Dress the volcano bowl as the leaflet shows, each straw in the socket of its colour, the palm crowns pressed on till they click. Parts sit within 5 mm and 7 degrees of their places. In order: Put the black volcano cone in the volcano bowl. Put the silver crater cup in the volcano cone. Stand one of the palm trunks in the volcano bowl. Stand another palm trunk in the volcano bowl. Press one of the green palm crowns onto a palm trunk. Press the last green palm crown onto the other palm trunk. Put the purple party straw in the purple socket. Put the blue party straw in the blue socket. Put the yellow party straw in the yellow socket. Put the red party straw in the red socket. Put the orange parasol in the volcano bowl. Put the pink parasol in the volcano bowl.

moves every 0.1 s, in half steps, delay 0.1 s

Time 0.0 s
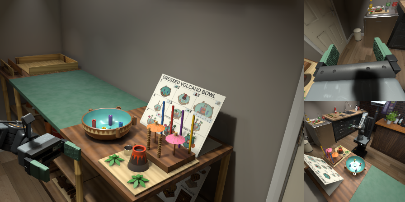C522 R454600384587508452452499412094e368563342

hold
B504500503
B514500511
B528501522
B541501532
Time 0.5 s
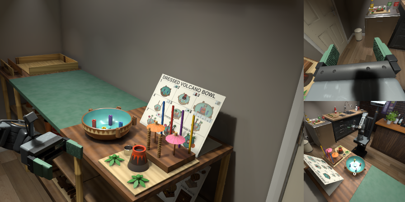C522 R456600387588508454453499412094e370563343

B552502540
B559502545
B563503549
R500500502 B564503549
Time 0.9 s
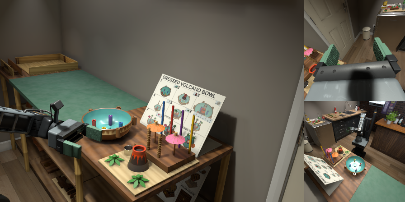C522 R466600414593508464464499407094e385563358

B561503546
B555502540
B545502533
B533501524
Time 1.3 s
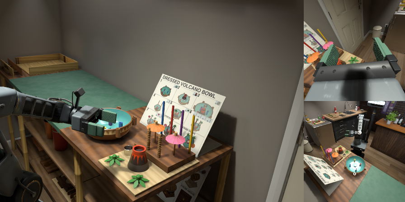C522 R475600447597508478478499402094e404563382

B519501513
hold
hold
hold
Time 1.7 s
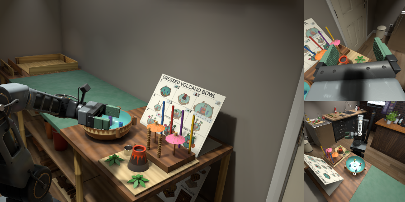C522 R476600452598508480480499402094e407563387

R502500500
hold
hold
hold
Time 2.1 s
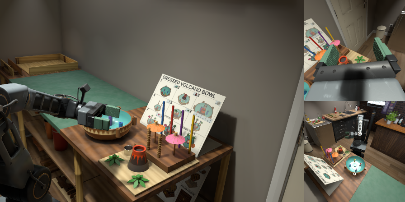C522 R476600452598508480480499402094e406563387

R504506501499500504486
R507512504496498509500
R511522506492498517500
R515530507491496523500
R516538510490494529500
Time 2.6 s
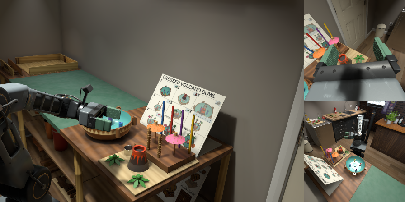C522 R477603453597516481482494402092e406562388

R518542512491492533500
R519544516493488535500
R520544521495486536500
R520544523495484534500
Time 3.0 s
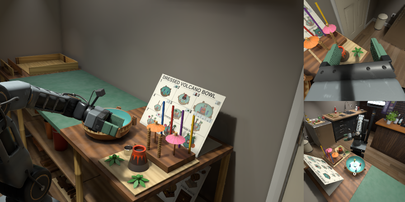C522 R481611455593534484489485402080e405562390

R519544526497482532500
R520540531504480529500
R523536536506478528500
R528532541511476525500
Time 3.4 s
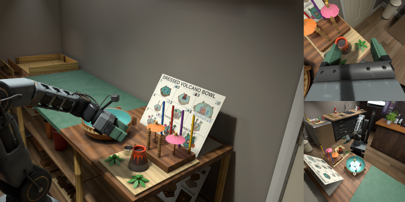C522 R485620461584555495505483402080e404561395

R532532541514474519500
R537534540518474514500
R535536536516478510500
R526534524511486506500
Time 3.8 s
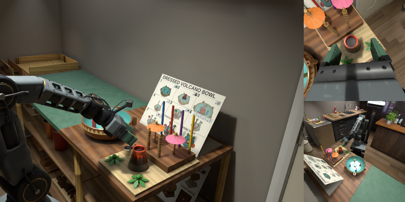C522 R493628470573566517527496404080e407559404

R514530513505492503500
R503518505
R500508500502498500500
hold
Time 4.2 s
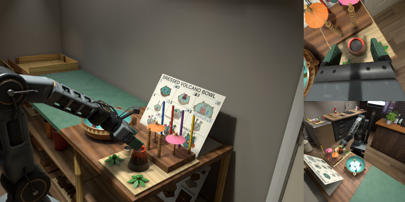C522 R495633473570567523532500405080e409559407

hold
R506508501
R512518502500500502486
R517526506
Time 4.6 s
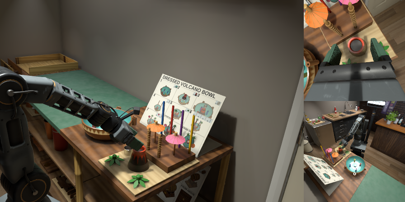C522 R495634473570567524532501405080e410559407

R519528506500502500500
R516524503
R512518502
R508512502
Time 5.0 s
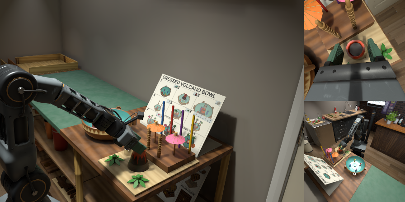C522 R499640474570568523531501405066e414559412

R507512504
hold
hold
hold
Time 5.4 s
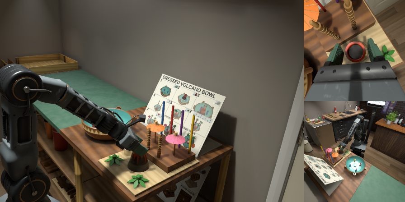C522 R501642474570568523531501405066e416559414

R500500500500500500478
hold
hold
hold
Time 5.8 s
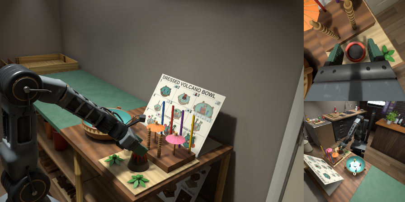C522 R501642474570568523531501405058e416559414

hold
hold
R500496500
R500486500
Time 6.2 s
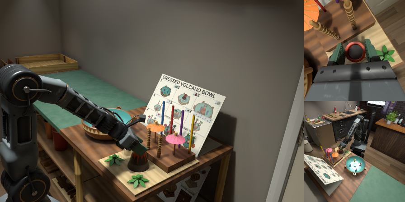C522 R501642474570568523531501405054e416559414

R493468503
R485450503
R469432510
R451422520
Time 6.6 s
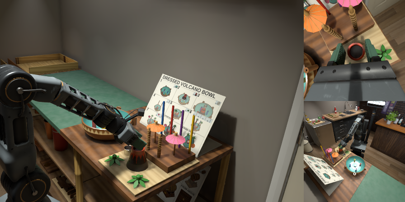C522 R498634475570568523531501405054e413559411

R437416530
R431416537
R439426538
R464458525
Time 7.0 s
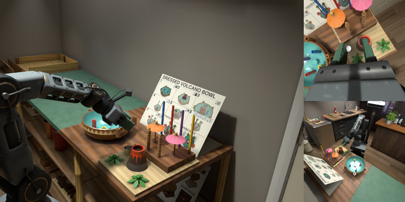C522 R485617481570567524531501405044e407559401

hold
hold
R506506493500500500536 B500500500
R513512484
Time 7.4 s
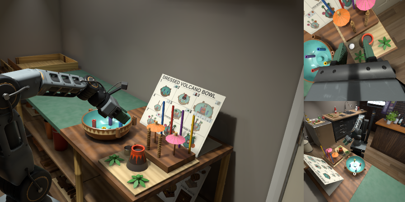C522 R483614483570568523531501405044e407560400

R522520472500498500500
R528532463500494500500
R531548458500490500500
R532562462500490500500
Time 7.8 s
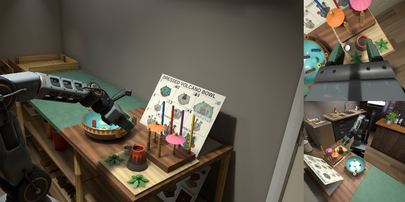C522 R488620476569568526535501406070e404560399

R530564476500492500500
R524556491500494500500
R516540499500496500500
R510524502
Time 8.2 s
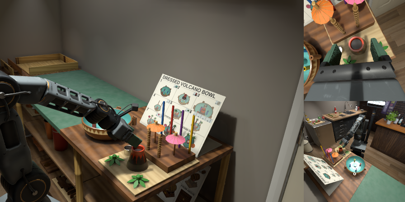C522 R494632473567568530540501408080e407559404

R504510501
hold
R500500500
hold
R502502500
R504506501
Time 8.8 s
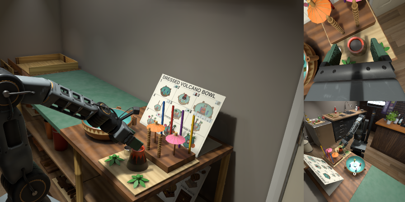C522 R494633473567568530540501408080e408559405

R509514504
R513520507
R515524507500500500486
R513522505
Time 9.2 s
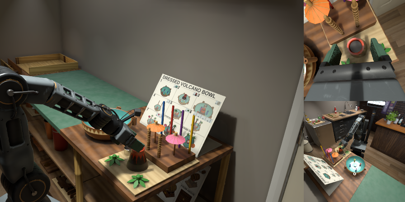C522 R496636474567568530540501408080e410559408

R511518504
R509514504
R508512502
R506510501
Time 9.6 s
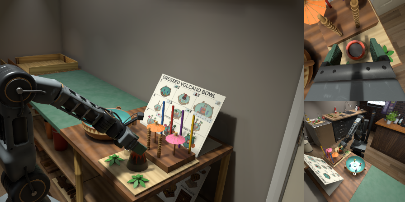C522 R498640475567568530540501408072e414559411

R504508501
hold
R502502500
hold
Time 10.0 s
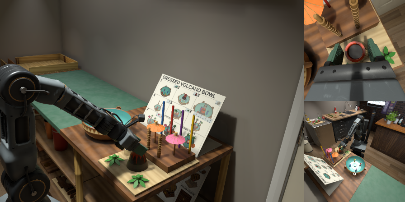C522 R499642475567568530540501408066e415559413

R500500500500500500478
hold
hold
hold
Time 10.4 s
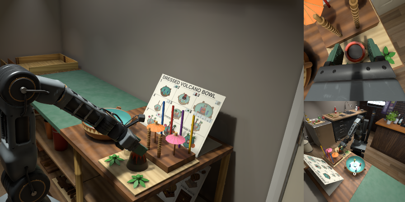C522 R499642475567568530540501408065e415559413

hold
hold
R500496500
R500492500
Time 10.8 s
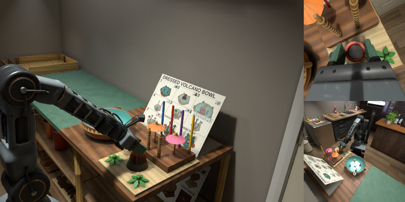C522 R499642475567568530540501408054e415559413

R500480502
R498466502
R490448508
R478426516
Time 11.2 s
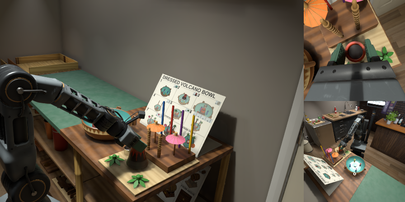C522 R499636476567568529539501408054e412559410

R465414530
R453412541500500498500
R448416553
R445420560
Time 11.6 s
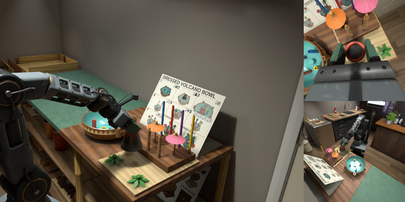C522 R489618484568568529539500408054e408559404

R443424566
R444430570
R446434574
R449438579
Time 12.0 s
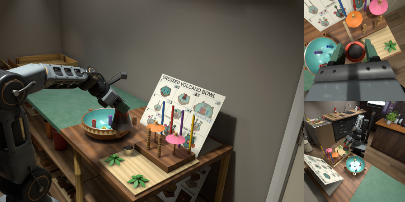C522 R478604498568568529539500408054e411559406

R447444585
R450452592
R453464596
R456478601
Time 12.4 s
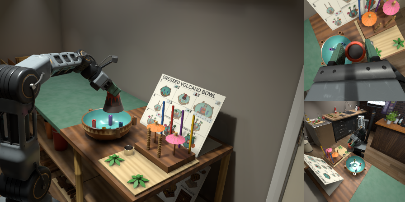C522 R467594516568568529539500408054e415559419

R461502600
R465528597
R474556585
R482580568
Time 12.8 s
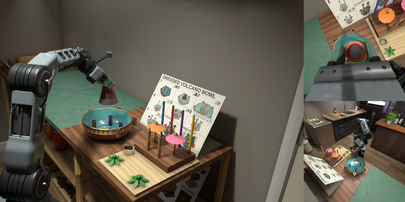C522 R460598534568568529539500408054e416562433

R490596547
R495604532
R498602518
R498594510
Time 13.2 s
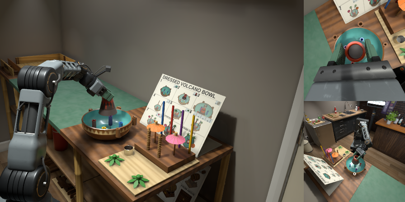C522 R458621544568567529539500408054e416568447

R499576504
R500554500
R500532498
R498512498
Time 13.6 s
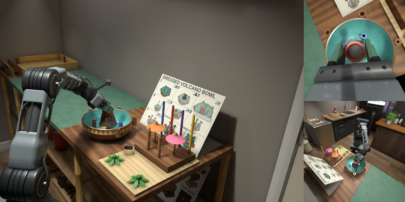C522 R458633545568567529539500408054e416570450

hold
hold
R500496498
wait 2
R500496498
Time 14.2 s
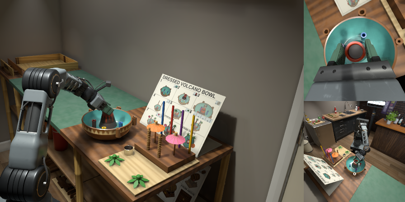C522 R458634545568567529539500408054e417570451

hold
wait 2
R498504500
R496508497
R496512497
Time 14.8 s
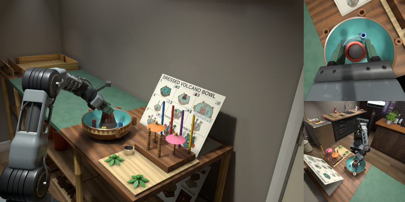C522 R458634545568567529539500408054e417570451

R498510500
R500516500
R500522500
R500524498
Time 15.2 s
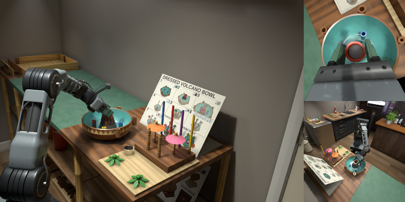C522 R457637545568567529539500408054e417570452

R500520498
R500510498
R500502500
hold
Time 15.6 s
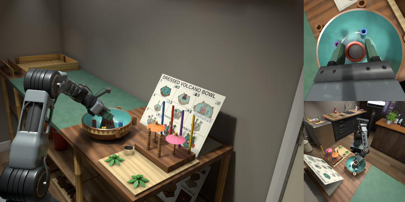C522 R457642544568568529539500408054e417571453

hold
hold
R500500500500500500520
hold
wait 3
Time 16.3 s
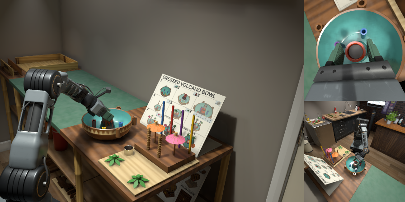C522 R457642544568568529539500408070e417571453

hold
R498500500
R491488496
R484474490500500500484
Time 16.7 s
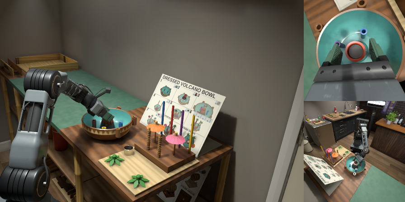C522 R457641544568568529539500408074e417571453

R481460482
R483454472
R501456447500498500500
R524464423500496500500
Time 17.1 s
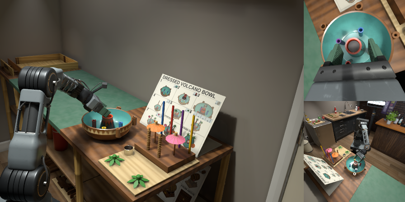C522 R454632538568567530540500408059e415566444

R542476405500492500500
R550488400498490500500
R553498401498490500500
R557504402500490500500
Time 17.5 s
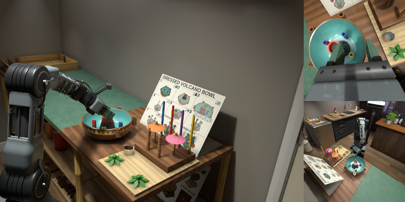C522 R463629520566567534545500411058e416561429

R559514404500488500500
R558524406500488500500
R558540418500492500500
R556552430500494500500
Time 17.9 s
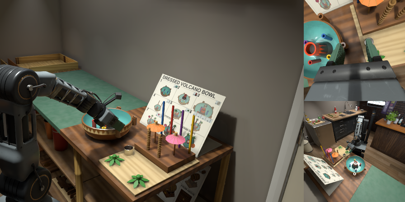C522 R477634498562567540553501415058e413559412

R540556455
R523550478
R513538497
R508524502498500500500
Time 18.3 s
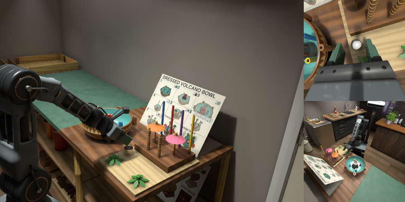C522 R482643492561568541555501416058e415559414

R504510503
hold
hold
R504504503
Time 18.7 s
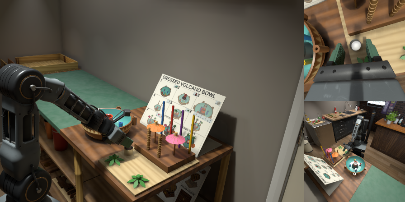C522 R483646493561568541555500416058e417559416

R507510506
R511516506
R512520509502500498494
R512522509
